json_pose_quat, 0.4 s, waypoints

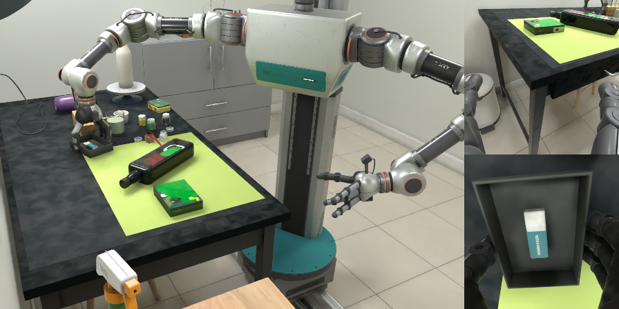R 513 -588 32, 0 -1 -100, -98 21 0, 90, tips 0 -58 145, 23 50 147, 0 50 146, -23 50 146. L 442 266 72, 45 -87 -17, -89 -46 0, 126, tips 0 76 145, 23 -103 129, 0 -74 147, -23 -103 129. Base. Camera 1539 576 716, -78 -44 -44, -50 86 2
{"right": {"position": [0.513, -0.588, 0.032], "rotation": [0.003, 0.628, -0.778, 0.003], "gripper": 0.090, "thumb": [0.000, -0.058, 0.145], "index": [0.023, 0.050, 0.147], "middle": [0.000, 0.050, 0.146], "ring": [-0.023, 0.050, 0.146]}, "left": {"position": [0.442, 0.266, 0.072], "rotation": [0.334, 0.654, -0.397, 0.550], "gripper": 0.126, "thumb": [0.000, 0.076, 0.145], "index": [0.023, -0.103, 0.129], "middle": [0.000, -0.074, 0.147], "ring": [-0.023, -0.103, 0.129]}, "base": [0.000, 0.000, 0.000]}

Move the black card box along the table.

{"right": {"position": [0.513, -0.560, 0.102], "gripper": 0.075, "thumb": [0.000, -0.039, 0.146], "index": [0.023, 0.039, 0.147], "middle": [0.000, 0.040, 0.146], "ring": [-0.023, 0.039, 0.146]}, "left": {"index": [0.023, -0.102, 0.129], "ring": [-0.023, -0.102, 0.129]}}
